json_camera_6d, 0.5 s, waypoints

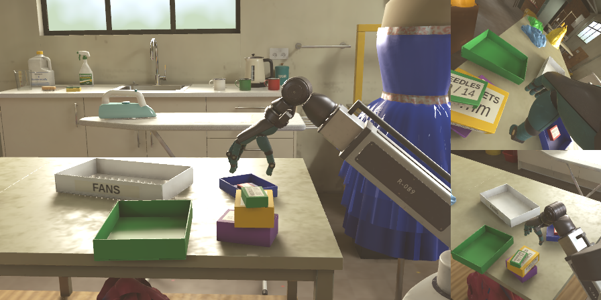R 64 49 1240, 1 97 24, -97 -5 25, 78, tips 15 1 122, 21 94 122, 4 94 123, -13 95 120, -28 94 103. Camera 474, -1 -97 -23
{"arm": {"position": [0.064, 0.049, 1.240], "rotation": [-0.251, 0.233, -0.939, -0.968, -0.048, 0.247], "gripper": 0.078, "thumb": [0.015, 0.001, 0.122], "index": [0.021, 0.094, 0.122], "middle": [0.004, 0.094, 0.123], "ring": [-0.013, 0.095, 0.120], "little": [-0.028, 0.094, 0.103]}}

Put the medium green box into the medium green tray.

{"arm": {"position": [0.065, 0.063, 1.111], "rotation": [0.116, 0.218, -0.969, -0.993, 0.036, -0.110], "gripper": 0.078, "thumb": [0.015, 0.001, 0.122], "index": [0.021, 0.095, 0.122], "middle": [0.004, 0.095, 0.123], "ring": [-0.013, 0.094, 0.120], "little": [-0.028, 0.094, 0.102]}}
